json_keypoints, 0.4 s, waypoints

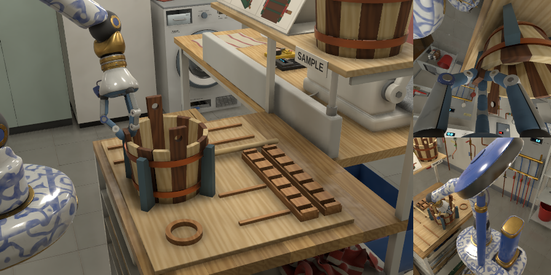R 370 18 1064, 4 -46 -89, 100 -6 8, 6, tips 0 -18 147, 7 4 144, -6 5 144. Base. Camera 171 -1031 1565, 31 84 -44, 93 -36 -2
{"arm": {"points": [365.1, 72.9, 1170.9, 356.6, 18.8, 1063.3, 382.9, 17.2, 1065.4], "thumb": [0.0, -17.7, 146.5], "index": [7.2, 4.2, 144.2], "middle": [-6.0, 4.6, 144.5]}, "base": [0.0, 0.0, 0.000]}

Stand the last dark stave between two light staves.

{"arm": {"points": [364.1, 72.8, 1152.6, 360.7, 18.5, 1045.2, 380.6, 17.4, 1047.0], "thumb": [0.0, 2.4, 135.6], "index": [4.9, -7.6, 140.1], "middle": [-0.8, -11.1, 137.2]}, "base": [0.0, 0.1, 0.000]}
